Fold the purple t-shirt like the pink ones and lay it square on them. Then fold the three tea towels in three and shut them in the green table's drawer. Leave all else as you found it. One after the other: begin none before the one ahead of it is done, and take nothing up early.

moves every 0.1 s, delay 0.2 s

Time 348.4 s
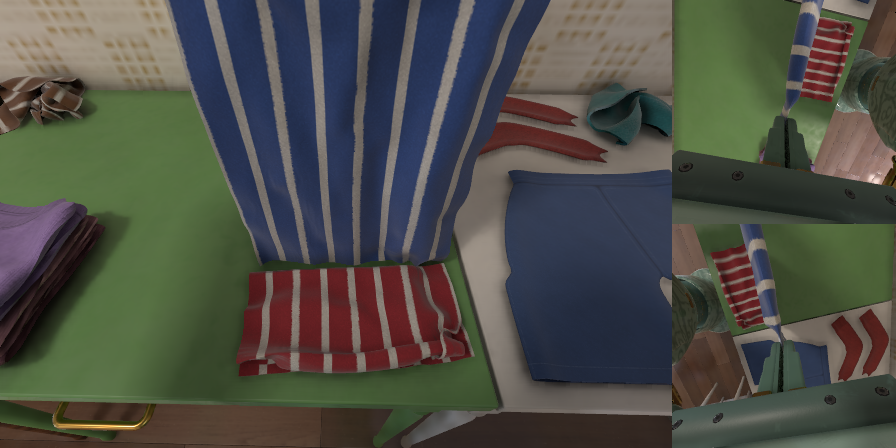C550 R531503311490599512500488599002e592481270 L475504310511599512501512401002e413481272 E500550

R500514522503500500500 L500514523503500500500
R500517525503500500500 L500517525503500500500
R500521527503501500500 L501520527503499500500
R500524528503501500500 L501523529
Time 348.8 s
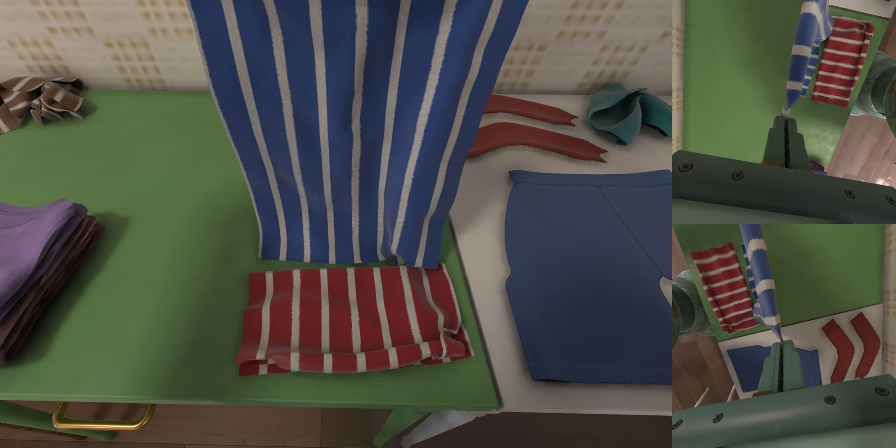C550 R531509320490598516500484599002e592484274 L475510320510598516501516401002e414485276 E500550

R500526530503500500500 L500525530503500499500
R500527531503500500500 L500527531503500499500
R500528531503500500500 L500528532503499500500
R500529531503500500500 L500529532503500500500
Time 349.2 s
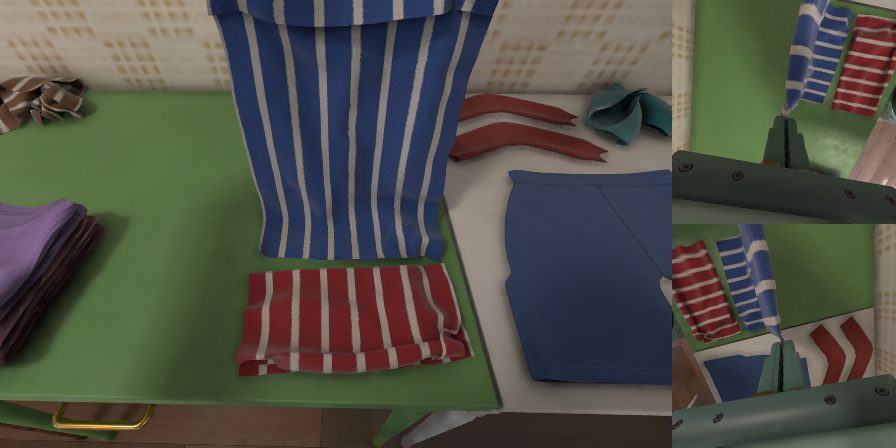C550 R531520333490598519501481598002e590490280 L475521333511598519501519402002e415491281 E500550

R501528531 L501527531503500500500
R500527530503500500500 L500526530503500500500
R500526529 L500526529
R500526529503500501500 L501526529502500499500
